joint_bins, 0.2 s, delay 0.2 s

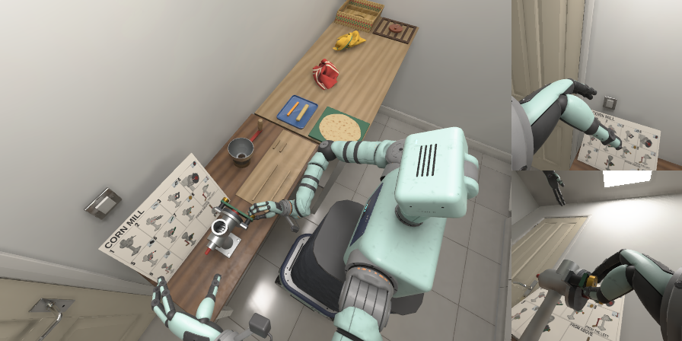R joints 56 21 -84 105 90 72 -73, 408 151 172, 61 76 -20, 31 0 95, 19, tips 13 23 104, 15 55 105, 3 54 105. L joints -13 87 72 114 116 -80 100, 369 419 515, 61 -61 -50, -77 -60 -22, 81, tips 13 10 103, 18 -89 104, 3 -89 105. Torso joints 296. Base. Camera 244 391 982, 27 -43 -86, -85 -53 0

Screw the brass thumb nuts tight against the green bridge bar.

132 130 137 143 175 133 117 14 128 128 128 128 128 128 128 128 128 128 128 128 128 128 128 128 255 128 128 128 128 128 128 128 128 128 128 128 128 128
